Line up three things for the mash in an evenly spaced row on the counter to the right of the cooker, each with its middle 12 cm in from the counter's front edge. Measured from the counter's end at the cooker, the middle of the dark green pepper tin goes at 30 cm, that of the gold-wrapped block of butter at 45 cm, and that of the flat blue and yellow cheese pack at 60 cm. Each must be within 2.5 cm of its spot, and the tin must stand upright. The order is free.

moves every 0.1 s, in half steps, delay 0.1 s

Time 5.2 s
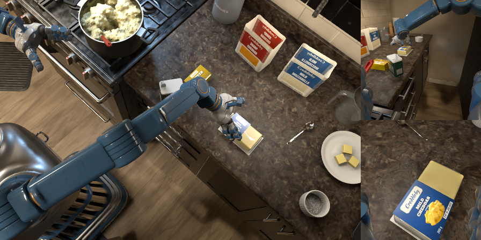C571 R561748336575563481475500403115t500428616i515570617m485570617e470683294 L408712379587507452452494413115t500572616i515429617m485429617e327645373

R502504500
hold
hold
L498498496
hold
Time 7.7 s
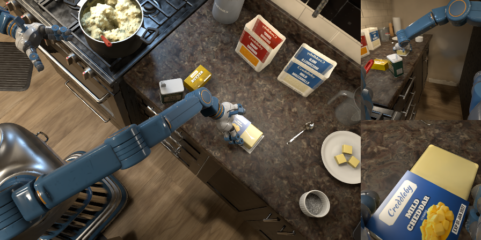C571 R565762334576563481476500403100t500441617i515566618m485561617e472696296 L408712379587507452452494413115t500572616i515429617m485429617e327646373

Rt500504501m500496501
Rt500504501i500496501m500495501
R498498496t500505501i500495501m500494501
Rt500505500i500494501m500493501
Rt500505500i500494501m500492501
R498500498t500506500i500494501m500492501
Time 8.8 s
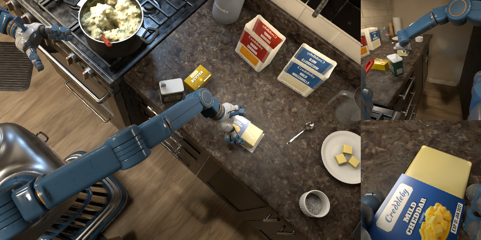C571 R566762333576563481476500403086t500449617i515559618m485556618e473695295 L408712379587507452452494413115t500572616i515429617m485429617e327646373

R527500451t500510499i500491500m500487500
R535500441t500512499i500491500m500486499
R539500435502498500500t500513499i500490501m500485500
R537500437t500514498i500489500m500484499
R531500445m500483499
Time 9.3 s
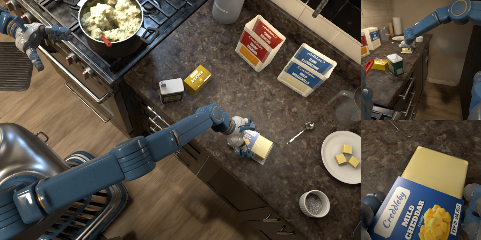C571 R575762319576563482477500403083t500451616i516557618m485555618e476695288 L408712379587507452452494413115t500572616i515429617m485429617e327646373

R525500455
R519500466t500515498i499488500m499482499
R514500478
R506498488t500517498i499487500m499481499
hold
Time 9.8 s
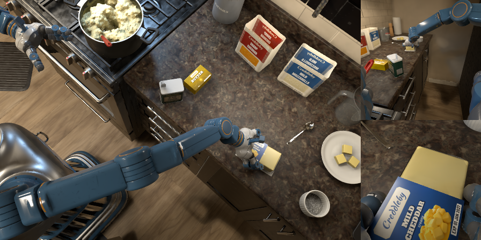C571 R581762310576563482477500403082t500451615i515556617m485555617e478697282 L408712379587507452452494413115t500572616i515429617m485429617e327646374

R500500496500500498500
hold
hold
Rt500509500i500493501m500490501 L512502490502500502500t500495500i500506500m500506500
R498502498t500500501i500500501m500499500 L526506479504500506500t500489500i500511500m500511500
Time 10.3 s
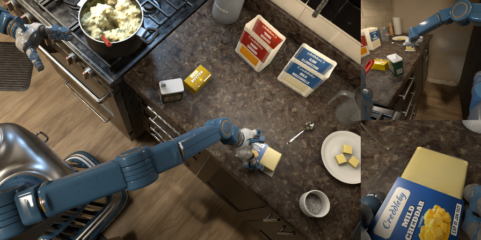C571 R581762309576562482477500403082t500451615i515556617m485555617e478697282 L408712379587507452452494412115t500572616i515430617m485430617e327646374

Rt500499500i500501500m500501500 L545510467508500514500t500488500i500512500m500512500
R500502496t500499500i500501500m500501500 L563514457514500520500t500489499i500510499m500510499
Rt500498500i500502500m500502500 L573518451519500526500t500498500i500501500m500501500
Rt500498500i500503500m500503500 L575518451521500530500t500493501i500506501m500506501
Rt500488500i500508500m500509500 L573516453521500532500t500497500i500504500m500504500
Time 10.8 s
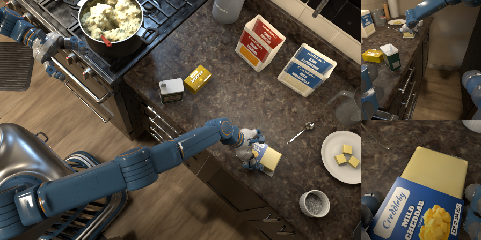C571 R581762309576562482477500403088t500448616i515559617m485557617e478697282 L424716369584528453452496412094t500559616i515442618m485442618e333642371

Rt500480499i500511500m500512500 L573516459521500532500t500495500i500504500m500504500
Rt500483500m499509501 L571516465519494530500t500489500i500508500m500508500
Rt500491500 L571516469519484528500t500501500i500499500m500499500
Rm500502500 L571516473517478526500t500495500i500505500m500505500
Rt500499500 L574516479512474524500t500504499i500498499m500498499
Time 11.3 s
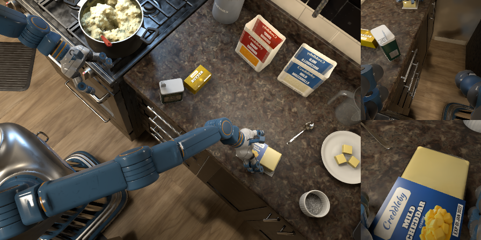C571 R581763309576562482477500403115t500429616i515570617m485570618e479697282 L445721360574558466459499409081t500552617i515448618m485448618e346638364

Rt500499499 L578518488508470518500
L582518496506466512500
L582520506502464506500i500498500m500498500
Rt500499500 L584520514500464502500
L586524520500462500500
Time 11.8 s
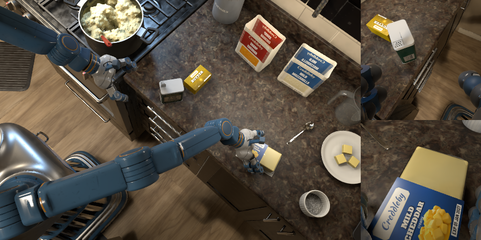C571 R581762309576563482477500403115t500428615i515570617m485570618e479697282 L467726359573568491488500401085t500554616i515447617m485447617e364640359

L586528520500464500500
Rt500501500 L578536518500468500500
R498500496 L568538513502474500500
Rt500501500 L546534509502484498500
L524524506500492498500
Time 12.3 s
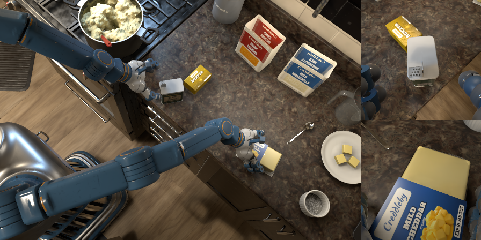C571 R581763309576563482477500403115t500428615i515570617m485570618e479696282 L489735363572569512517500401085t500554616i515447617m485447617e384653359

L506514502
L500504498
hold
hold
hold
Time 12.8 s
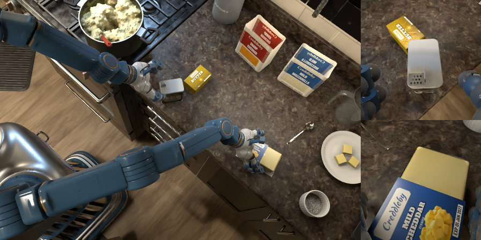C571 R581762309576562482477500403115t500428615i515570617m485570618e479696281 L491737364572568514519500402085t500554616i515447617m485447617e387656360

L498502498500498500500
hold
R496502498
hold
Rt500500501
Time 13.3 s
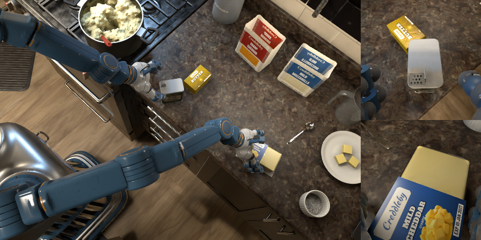C571 R581763309576563482477500403115t500428615i515570617m485570618e479696282 L491737364572568514520500402085t500554616i515447617m485447617e387657360

hold
R496498496
L500506496t500498500i500501500m500501500
L508514496t500495500i500503500m500503500
L518526498500502500500i500505500m500505500
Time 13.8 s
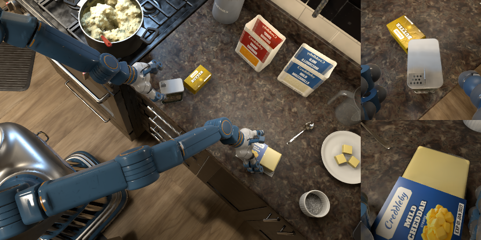C571 R581762309576563482477500403115t500428616i515570617m485570618e478696281 L491738364572568514520500402084t500554616i515447617m485447617e387657360

L526538497t500497500i500502500m500502500
L524544498t500492500i500506500m500506500
L518540498t500496500i500504500m500504500
L510532498t500492500i500509500m500509500
L504522498t500489500i500512500m500512500
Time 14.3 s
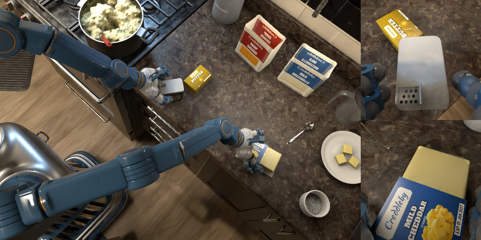C571 R581763310576563482477500403115t500428616i515570617m485570618e478696281 L498748364572568513519500402071t500546616i515453617m485453617e394666360

L500512498t500488500i500512500m500512500
Lt500488500i500512500m500512500
Lt500495500i500510500m500510500
Li500502499m500502499
Lt500491497i500506498m500506498
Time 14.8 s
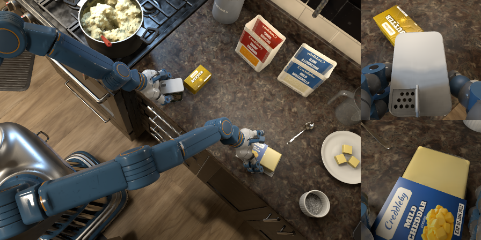C571 R581763309576563482477500403115t500428616i515570617m485570618e479695281 L498750365572568514519500402049t500536617i515465618m485465618e395669361

Lt500484494i500510496m500511496
Lt500482493i500513496m500514496
L498500498
Lt500483493i500514495m500515495
hold
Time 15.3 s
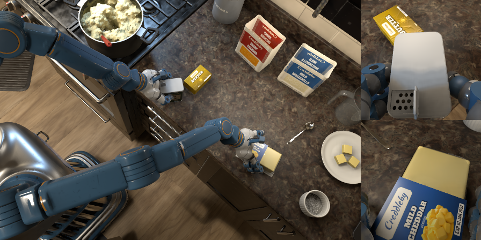C571 R581763309576563482477500403115t500428616i515570617m485570618e479696281 L498750365572568514519500402047t500534616i515465617m485465617e395669361

hold
hold
R492486498 L496492498
R486470500t500500499 L492482500
R474450511500496500500t500500499 L480472508500498500500
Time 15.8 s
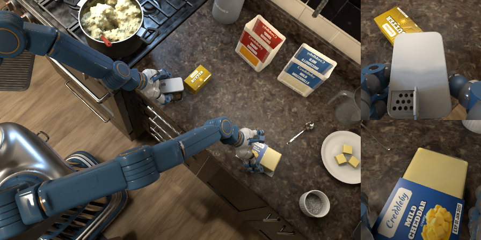C571 R580761310576563482477500403115t500428616i515570617m485570618e478694281 L498749365572568513519500402047t500534615i515465617m485465617e395668361

R460438525500490500500t500499500 L466470521502494500500
R445448547500482502500 L451478535502488500500
R437470565500476504500t500502501i500497500m500498500 L441490543500482500500
R437488573500470504500t500510501i500492500m500492500 L447498541500484500500
R440498577502466504500t500511501i500491500m500491500 L459502535500490500500
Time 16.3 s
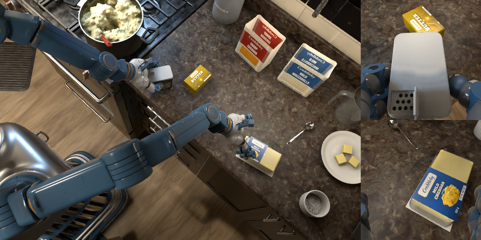C571 R567749322577564494493500400115t500429616i515568618m485569618e474676280 L487743374570568521529500404047t500534615i515465617m485465617e386661365

R443502575502466504500t500505502i500498501m500497501 L472504525500494500500
R445502571500464504500t500499499i500500499m500501499 L484502514500496500500
R447500569498464504500t500502499i500497499m500497499 L492502504
R447498565500464502500t500501498i500497499m500497499 L496500498
R447500561500464502500t500503499i500496500m500496500
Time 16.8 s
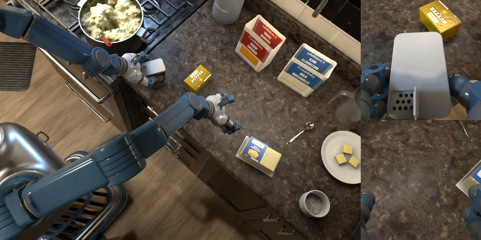C571 R552749343572566520527500404102t500437617i515561618m485561618e471670282 L482744379569568524533500405047t500534615i515465617m485465617e381660369

R445498563500464504500t500501500i500498500m500499500
R443498567500464504500t500508502i500492501m500493501
R443500569498466502500t500502500i500499500m500499500
R441502573498466502500t500503500i500498500m500498500
R440502577498466504500t500498499i500502500m500501500
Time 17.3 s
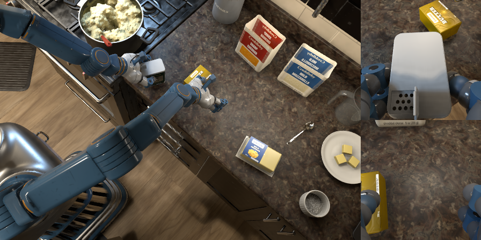C571 R537748362560568542558499418092t500442617i515556618m485557618e468667285 L481744379569568524533500405047t500534615i515465617m485465617e381660369

R445504571500472502500m500501499
R453504559500480502500
R467508541500486502500
R482510520500492500500
R490508504
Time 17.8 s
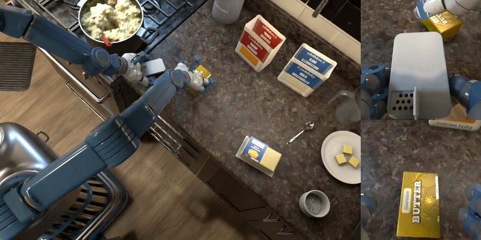C571 R526750379549570552573500432095t500440616i515558618m485558617e466670292 L482744379569568524533500405047t500534615i515465617m485465617e381660369

hold
hold
hold
hold
hold
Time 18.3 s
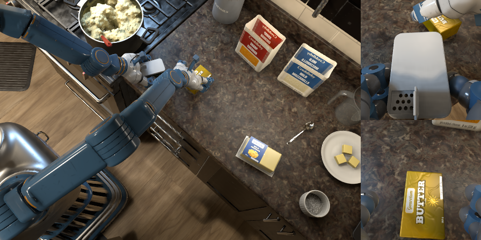C571 R525750380548570553574500432095t500440616i515558618m485558617e466671293 L481744379569568524533500405047t500534615i515465617m485465617e381660369

hold
R498502496 L498502496
hold
hold
hold
R498508494t500502500i500499500m500499501
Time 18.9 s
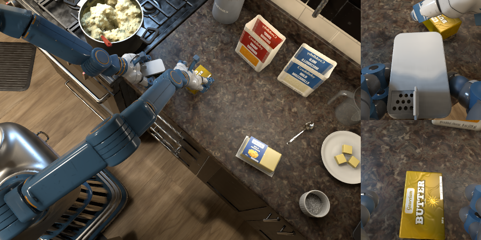C571 R525751380548570553574500432095t500440616i515558618m485558617e466671293 L481744379569568524533500405047t500534615i515465617m485465617e381660369

R500518492500502500500m500497501
R502532494
R504542496500502500500t500505500i500497500m500495500 L500500498
R504542498500502500500
R504532500t500507500i500494500m500494500
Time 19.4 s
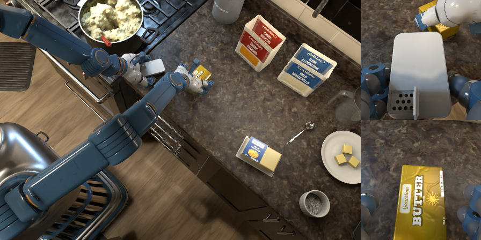C571 R526756379549570552573500432092t500442616i515557618m485556618e467675295 L481744378569568524533500405047t500534615i515465617m485465617e381660369

R500522498t500510500i500490500m500490500
R498514496t500512500i500489500m500489500
R498506494t500512500i500489500m500489500
Rt500512500i500489500m500488500
Rt500505500i500488500m500493500
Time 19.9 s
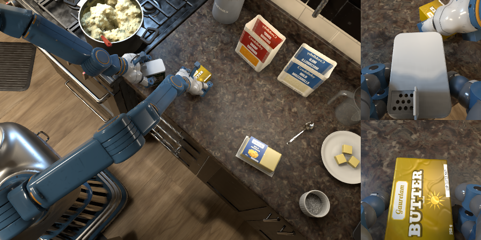C571 R528763380549570552573500431066t500456616i515545618m485544618e468679296 L482744379569568524533500405047t500534615i515465617m485465617e381660369

Rt500499500i500495500m500500499
Rt500504499i500498499m500496499
Rt500512497i500494498m500491498
Rt500519495i500488497m500486497
Rt500519494i500487497m500485497
R494498494i500486496m500484496
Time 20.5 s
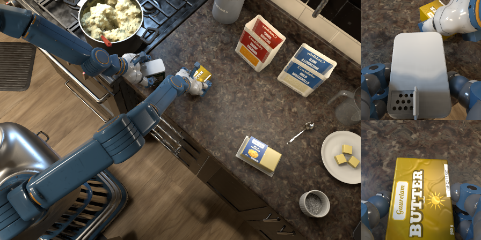C571 R527763380549570552573500431057t500460616i515539618m485540617e468679296 L482744379569568524533500405047t500534615i515465617m485465617e381660369

Rt500518494
hold
hold
R498488492
R500476486
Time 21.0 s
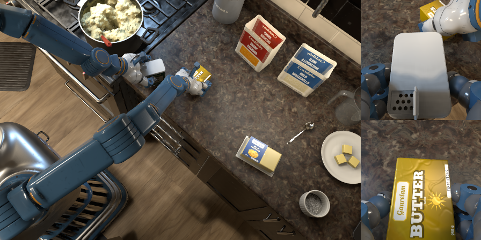C571 R527763380549570552573500431056t500461616i515539617m485540617e468679296 L482744379569568524533500405047t500534615i515465617m485465617e381660369

R506462476
R511454464
R525458441
R534472421
R540486411t500516495i499491498m504483496
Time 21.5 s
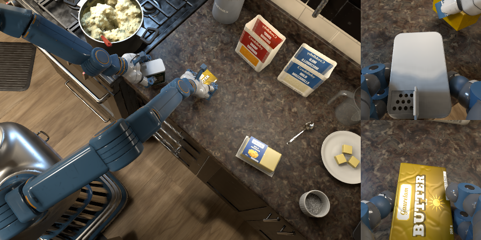C571 R533752370549570551572500431053t500462615i516536617m482540617e468671290 L481744379569568524533500405047t500534615i515465617m485465617e381660369

R542496411
R542500413
R542502413t500514496m505484496
R544504411
R544506413500498500500i499492498 Lt500483494i501514496m501515495
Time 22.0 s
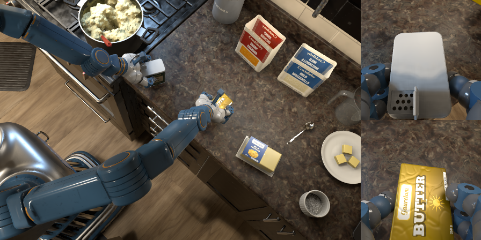C571 R544751349549570552572500431053t500463615i515536617m483540617e474670271 L481744379569568524533500405047t500534615i515465617m485465617e381660369

R538514423m505484496
R531524437i498492498
R517530462t500513496
R508534480
R502530492
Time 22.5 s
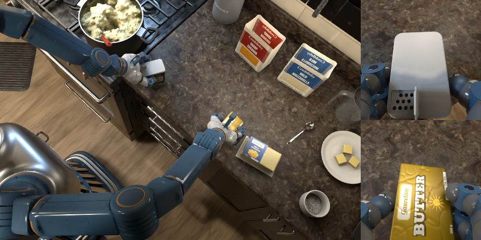C571 R554758331548570552573500432053t500463615i515536617m483540617e480681253 L481744378569568524533500405047t500534615i515465617m485465617e381660369

R502522496
R498518498500500500500
R498518498t500511497i498494499m502488497
R500520500t500504499i498498500m500496499
Rt500499500i499501500m498500500
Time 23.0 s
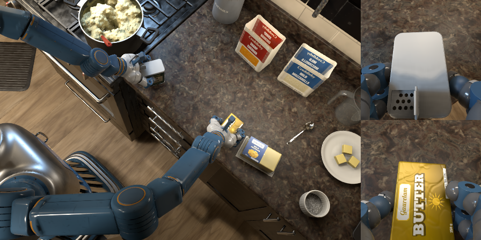C571 R555761330550569553573499432054t500462615i518535616m486541618e480684254 L481744378569568524533500405047t500534615i515465617m485465617e382661369

Ri498502501m498501500
R498516498t500499500i498504501m498502500
Rt500499500i498505501m499503500
Rt500495500i496509501m500506500
Rt500491500i495512501m500507500
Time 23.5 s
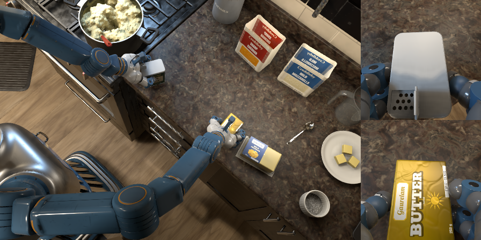C571 R555762330549570552573499432061t500458615i520540616m485543618e481684255 L481744379569568524533500405047t500534615i515465617m485465617e382661369

Rt500490500i495511501m500505500
Rt500495501i498506501
Ri499501500 L498498494
R494490494i500499500 L508496490
R494476492 L520496484
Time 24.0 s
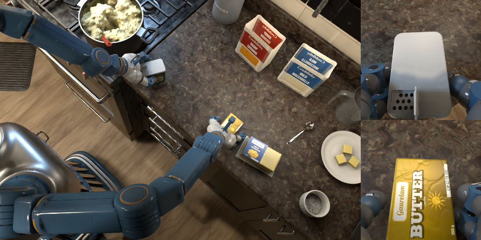C571 R555763330549570552573500432076t500450616i515549617m485548618e481684254 L482744379569568524533500405047t500534615i515465617m485465617e381660369

R492458490 L539496473
R488442486t500497500i500503500m500504500 L561492465e551518463
R484428478t500494500i500506500m500506500 L579492454e563526453
R479424470 L587492450e567536449
R479430470 L591494448e565552453
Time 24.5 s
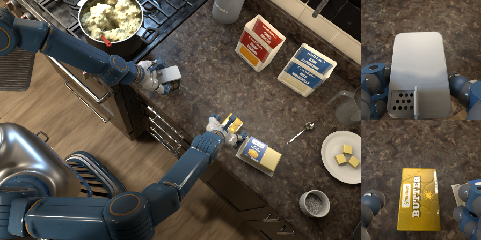C571 R552748326549570552573500432083t500447616i515552618m485552618e477675249 L498743370569568524533500405047t500534615i515465617m485465617e392663360

R483444472 L593496446
R488462478 L589502448
R494478486 L579510454
R498490492 L557522469
L538528481
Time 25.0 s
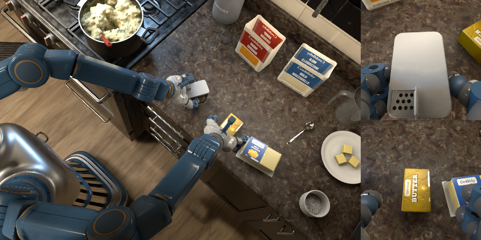C571 R549736320549570552573500432087t500444616i515554618m485554618e472666241 L522744357569568524533500405047t500534615i515465617m485465617e409681347

R498500500 L518528492
L504522494
L500514496
L498510496t500487496i500511497m500512497
L496506496t500496499i500504499m500504499
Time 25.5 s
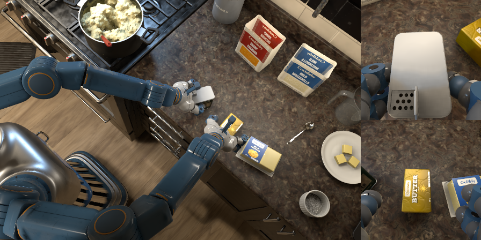C571 R549736321549570552573500432087t500444616i515554617m485554618e472666240 L526750355569568524533500405047t500534615i515465617m485465617e413691343

L496504496t500501500i500499500m500499500
Lt500501500i500499500m500499500
Lt500501500i500498500m500498500
Lt500502500i500498500m500498500
Lt500507500i500494500m500495500
